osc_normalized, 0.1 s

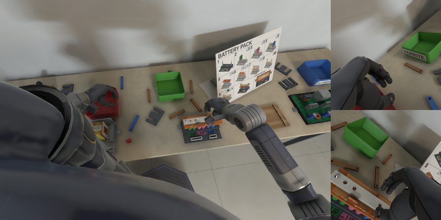R 437 -57 964, -1 3 -100, 84 54 1, 34, tips 15 22 124, 23 71 125, 6 71 125, -10 40 61, -22 40 56. L 326 371 1002, 25 -21 -95, -97 -12 -23, 18, tips 15 -30 124, 24 -63 126, 6 -63 126, -10 -40 66, -21 -39 59. Base. Head 22 62. Camera 92 25 1558, 43 17 -88, 37 -93 0

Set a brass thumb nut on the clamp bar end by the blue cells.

[0.077, -0.113, 0.013, 0.036, -0.006, 0.050, 0.29, 0.000, 0.000, 0.000, 0.000, 0.000, 0.000, 0.000, 0.000, 0.000, 0.000, -0.001, 0.009, 0.000, 0.000, 0.000, -0.064, 0.131, -0.002, 0.003, 0.015, 0.080, 0.63, 0.000, 0.000, 0.000, 0.000, 0.000, 0.000, 0.000, 0.000, 0.000, 0.000, 0.000, 0.000, 0.000, 0.000, 0.000, 0.000, 0.000, 0.000, 0.000, 0.000]
